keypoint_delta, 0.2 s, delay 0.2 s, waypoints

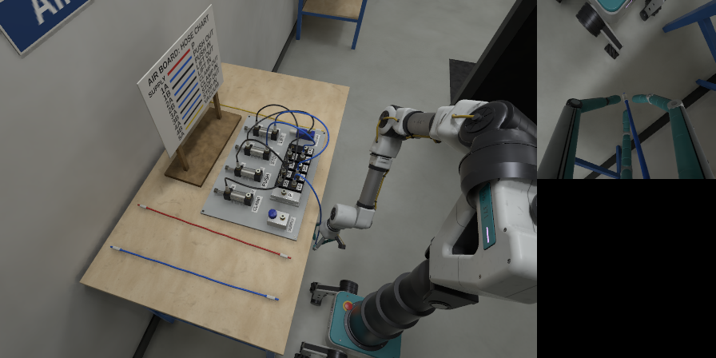R 206 1264 520, -18 98 6, -98 -19 3, 26, tips 0 -19 200, 17 10 200, -17 10 200. Base. Camera 1841, 0 83 56, 100 1 0

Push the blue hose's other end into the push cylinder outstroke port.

R495511503489498499509501498t500503499i496498499m504498499 B500500500
